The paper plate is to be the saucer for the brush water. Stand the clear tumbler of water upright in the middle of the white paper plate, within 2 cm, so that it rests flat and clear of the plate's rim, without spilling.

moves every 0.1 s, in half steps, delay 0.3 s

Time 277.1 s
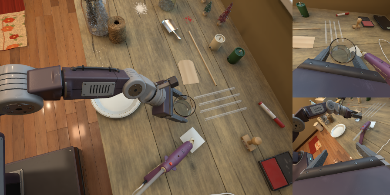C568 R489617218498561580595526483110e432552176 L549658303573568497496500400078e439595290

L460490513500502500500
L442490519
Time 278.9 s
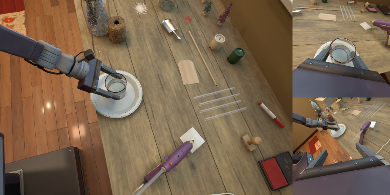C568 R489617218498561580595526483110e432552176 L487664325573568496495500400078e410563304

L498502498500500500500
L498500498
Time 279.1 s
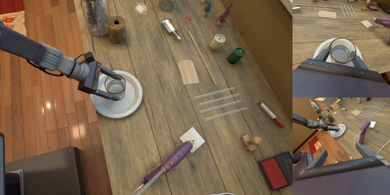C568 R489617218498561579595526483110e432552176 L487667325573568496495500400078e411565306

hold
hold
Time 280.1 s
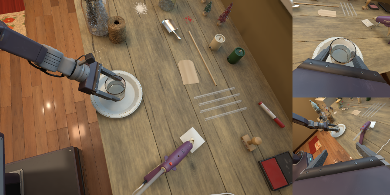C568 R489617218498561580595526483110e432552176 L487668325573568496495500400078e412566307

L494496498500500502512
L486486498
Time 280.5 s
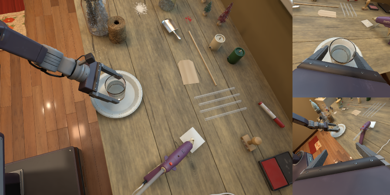C568 R489617218498561580595526483110e432552176 L487668325574568496495500400109e412567307

L452424503
L448410503
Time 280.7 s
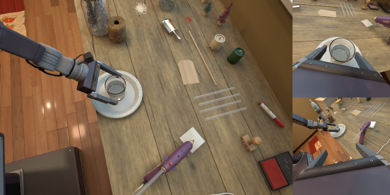C568 R489617218498561580595526483110e432552176 L486667325573568496495500400110e411566307

L448408501
L454410501
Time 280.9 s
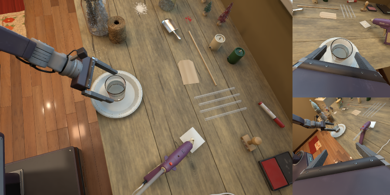C568 R489617218498561580595526483110e432552176 L481660325573568496495500400110e407561305

L464422501
L476442503
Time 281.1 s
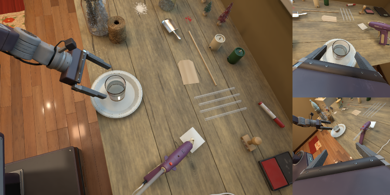C568 R489617218498561580595526483110e432552176 L475650326573568496495500400110e400555301

L486464502
hold
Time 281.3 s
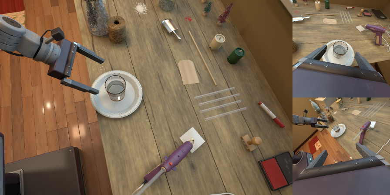C568 R489617218498561580595526483110e433552176 L471641326573568496495500400110e392550296

L498496500
hold
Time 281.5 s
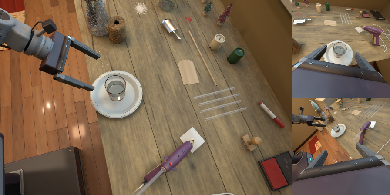C568 R489617218498561580595526483110e433552176 L469636326573568496495500400110e388548292

hold
hold
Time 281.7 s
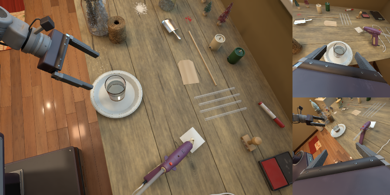C568 R489617218498561580595526483110e433552176 L468635326573568496495500400110e387547291

hold
L500498498
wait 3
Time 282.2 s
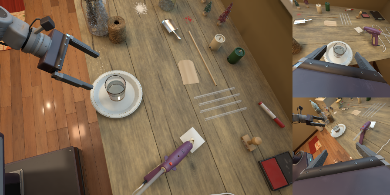C568 R489617218498561580595526483110e432552176 L468635326573568496495500400110e387547291

hold
hold
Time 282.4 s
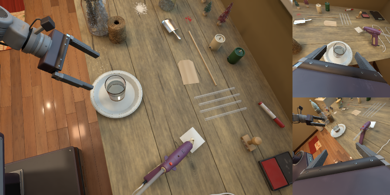C568 R489617218498561580595526483110e432552176 L469634326573568496495500400110e387547291

hold
hold
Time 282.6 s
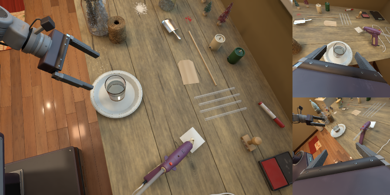C568 R489617218498561580595526483110e432552176 L469634326573568496495500400110e387547291

hold
hold
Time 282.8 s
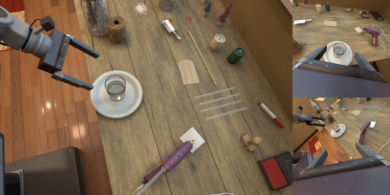C568 R489617218498561580595526483110e432552176 L469634326573568496495500400110e387547291

hold
hold
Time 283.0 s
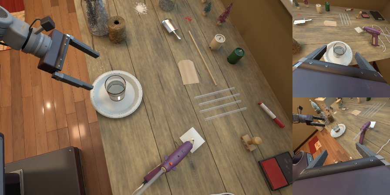C568 R489617218498561580595526483110e432552176 L469634326573568496495500400110e387547291

done
